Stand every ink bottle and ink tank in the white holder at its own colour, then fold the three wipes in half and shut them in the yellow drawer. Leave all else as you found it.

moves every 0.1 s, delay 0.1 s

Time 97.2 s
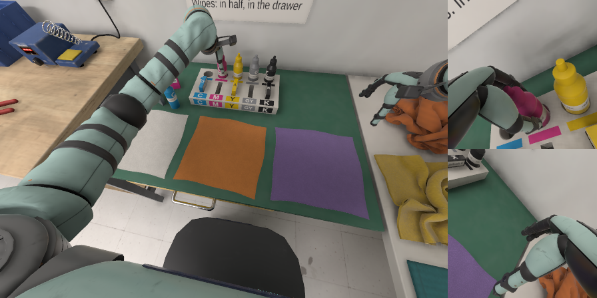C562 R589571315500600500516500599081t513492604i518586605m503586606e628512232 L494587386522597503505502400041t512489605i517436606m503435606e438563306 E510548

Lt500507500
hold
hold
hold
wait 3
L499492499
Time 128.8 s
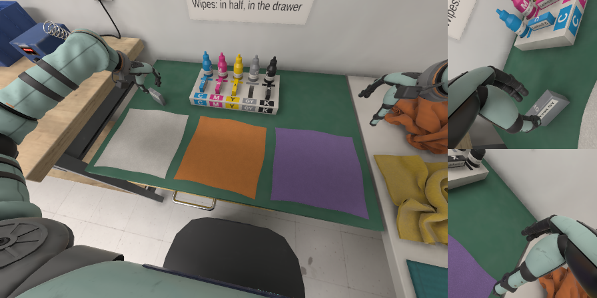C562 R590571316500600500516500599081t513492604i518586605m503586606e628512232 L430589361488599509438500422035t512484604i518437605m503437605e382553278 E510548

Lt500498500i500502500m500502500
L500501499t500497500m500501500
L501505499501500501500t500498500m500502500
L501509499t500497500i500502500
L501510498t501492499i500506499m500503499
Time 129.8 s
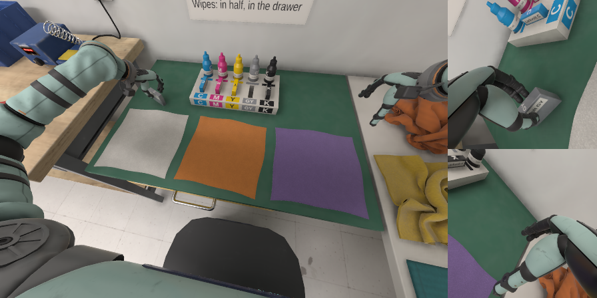C562 R590571316500600500516500599081t513492604i518586605m503586606e628512232 L431595361487599510438500421028t513481604i518440605m503440605e383556277 E510548

hold
Lt500496500i500504500m500505500
hold
Li500504500m500505500
Lt500497500i500505500m500505500
Lt500497500m500505500
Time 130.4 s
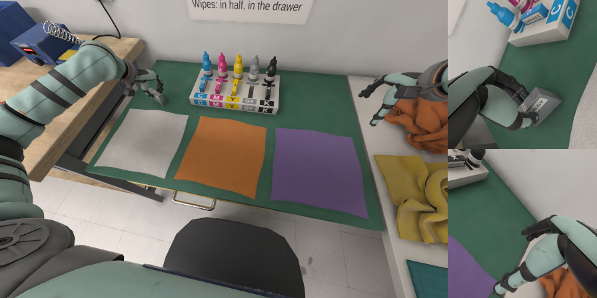C562 R590571316500600500516500599081t513492604i518586605m503586606e628512232 L431595361487599510438500421022t513478604i518444605m503445605e383556277 E510548

Li500505500m500505500
Lt500497500i500505500m500505500
Lt500497500i500505500m500505500
Lt500496500i500505500m500505500
Lt500501500m500500499
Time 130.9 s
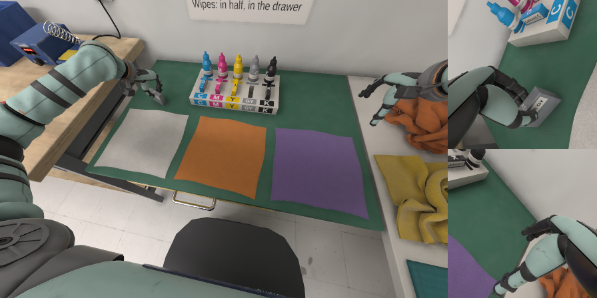C562 R590571316500600500516500599081t513492604i518586605m503586605e628512232 L431595361487599510438500421013t513476604i518450606m503451606e383556277 E510548

Lt500495499i500503499m500502499
Lt501490497i500505497m501503498
Lt501485496i499507497m501505498
hold
Li499508497m500505498
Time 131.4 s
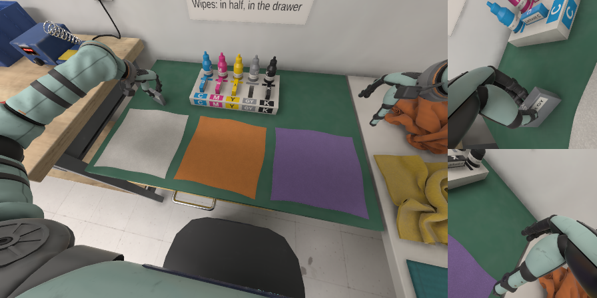C562 R590571316500600500516500599081t513492604i518586605m503586606e628512232 L431595361487599510438500421010t513475604i518451605m504452605e383556277 E510548

hold
hold
L500488499
L501476498501501500500
L508469498500504500500
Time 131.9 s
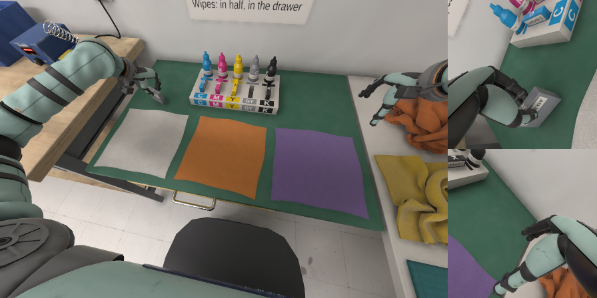C562 R590571316500600500516500599081t513492604i518586605m503586606e628512232 L431593361487599510438500421010t513474604i517451605m503452605e383555277 E510548

L517466498500508500500
L526471498500513500500
L531479498500516500500
L534487498500517500500
L535492498500517500500
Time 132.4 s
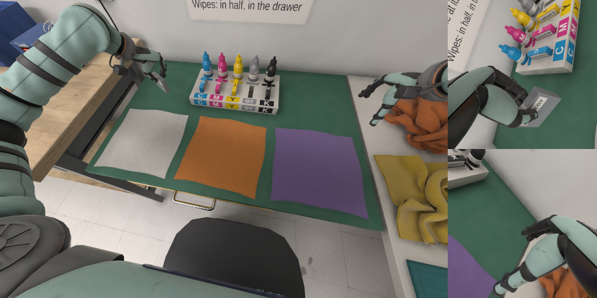C562 R590571316500600500516500599081t513492604i518586605m503586606e628512232 L443578361489599512423500437010t513474604i517451605m503452605e386550283 E510548

L536493498500516499500
L536494498500516499500
L536496498500516500500
L537496498500517500500
L539496498501517500500
